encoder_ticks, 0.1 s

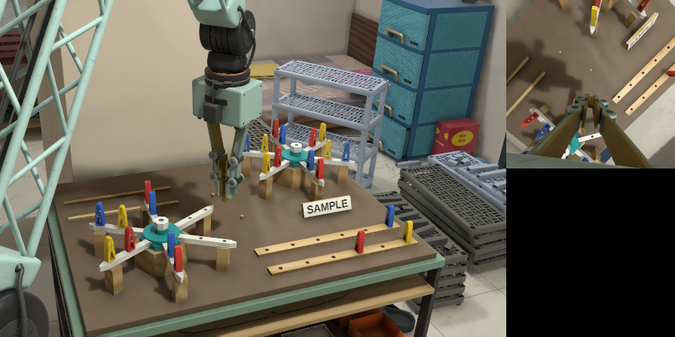R joints 46 29 113 -1 37 10, 508 -497 912, 0 -2 -100, -81 -58 1, 11. Torso joints 22. Base. Camera -568 -77 1538, 82 -36 -45, -39 -92 5
2568,2383,3329,2032,2468,2160,11,22,0,0,2048

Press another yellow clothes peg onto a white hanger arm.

2540,2373,3345,2042,2474,2247,0,22,0,0,2048
